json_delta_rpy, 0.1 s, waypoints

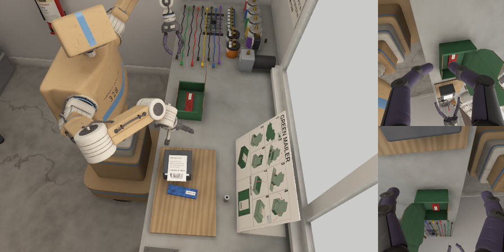R 393 -191 148, 4 37 -93, -100 9 0, 126, tips 0 -79 143, 0 78 144. L 344 248 182, 20 -43 -88, 98 3 21, 25, tips 0 21 146, 0 -21 146. Base. Camera 497 -784 1101, -4 54 -84, 100 9 2

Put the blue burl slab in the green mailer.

{"right": {"position": {"x": 8.2, "y": -32.5, "z": -6.3}, "rotation": {"roll": -0.1, "pitch": 0.1, "yaw": 0.0}, "thumb": {"thumb_x": 0.0, "thumb_y": -0.5, "thumb_z": 0.2}, "index": {"index_x": 0.0, "index_y": 0.1, "index_z": -0.1}}, "left": {"position": {"x": 0.1, "y": -0.6, "z": 0.2}, "rotation": {"roll": 0.0, "pitch": -0.2, "yaw": -0.1}, "grip": 0.21, "thumb": {"thumb_x": 0.0, "thumb_y": 0.4, "thumb_z": -0.2}, "index": {"index_x": 0.0, "index_y": -0.4, "index_z": 0.1}}, "base": {"forward": 0.1, "left": -0.7, "turn_left": 0.0}}
